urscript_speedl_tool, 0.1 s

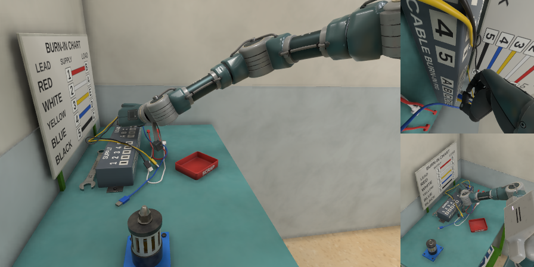R -232 292 773, -16 43 89, -98 0 -18, 1, tips 21 35 107, 18 57 108, 6 45 63, -10 43 56, -22 42 51. Base. Camera 1194, 2 39 92, 100 -4 0

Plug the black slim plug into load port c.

speedl(in_tool([0.002, 0.008, 0.004, 0.00, 0.00, 0.00]), a=5)
rq_move(254)
set_thumb([0.000, 0.000, 0.000])
set_index([0.000, 0.000, 0.000])
set_middle([0.000, 0.000, 0.000])
set_ring([0.000, 0.000, 0.000])
set_little([0.000, 0.000, 0.000])
set_base([0.000, 0.000, 0.00])
